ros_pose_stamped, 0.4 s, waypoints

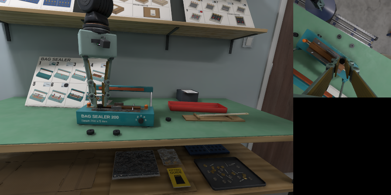R 649 -434 98, 0 0 -100, 93 37 0, 22. Base. Camera 540 101 237, -14 -96 -23, -99 13 4
pose: {position: {x: 0.6490, y: -0.4344, z: 0.0984}, orientation: {x: 0.561, y: 0.828, z: 0.001, w: 0.002}}
gripper: {position: 0.0224}
base: {forward: 0.0000, left: 0.0000, turn_left: 0.000}

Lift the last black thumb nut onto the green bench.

pose: {position: {x: 0.6491, y: -0.4349, z: 0.1008}, orientation: {x: 0.441, y: 0.898, z: 0.000, w: 0.003}}
gripper: {position: 0.0167}
base: {forward: -0.0002, left: 0.0000, turn_left: 0.000}
